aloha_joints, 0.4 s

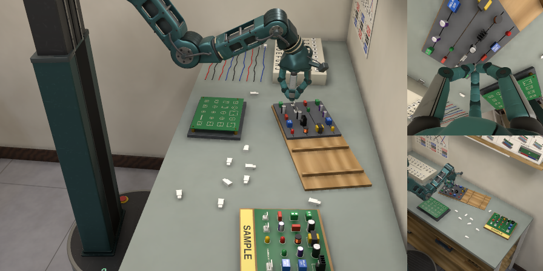R joints 12 28 89 18 -81 155, 577 -66 91, -1 1 -100, -96 -28 0, 4, tips 0 -10 152, 9 5 151, -10 6 152. Torso joints 686. Base. Camera 357 -1232 715, -4 84 -55, 100 2 -4
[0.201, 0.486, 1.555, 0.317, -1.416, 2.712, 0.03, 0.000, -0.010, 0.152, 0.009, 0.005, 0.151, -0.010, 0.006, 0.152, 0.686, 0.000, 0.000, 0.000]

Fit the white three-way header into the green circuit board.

[0.204, 0.232, 1.981, 0.286, -1.598, 2.827, 0.00, 0.000, 0.002, 0.145, -0.004, -0.003, 0.143, 0.005, -0.004, 0.142, 0.686, 0.000, 0.000, 0.000]
